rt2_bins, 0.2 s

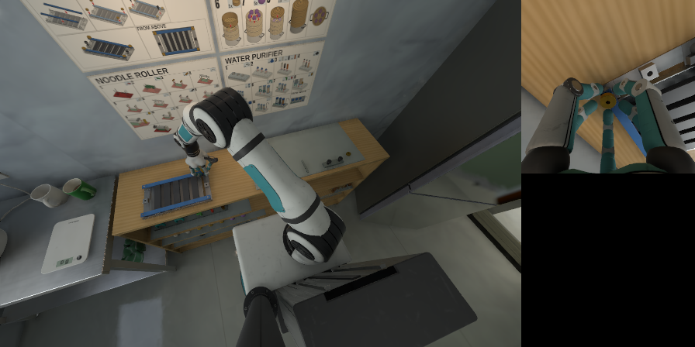R 564 316 846, 0 0 -100, -11 99 0, 37, tips 0 -27 147, 25 -8 147, 15 21 147, -16 21 147, -25 -8 146. Base. Camera 7 169 1631, 49 -15 -86, -30 -96 0

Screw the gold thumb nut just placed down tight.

0 128 128 128 130 128 207 196 128 128 128 128 128 128 128 128 128 128 128 128 128 128 128 128 128 128
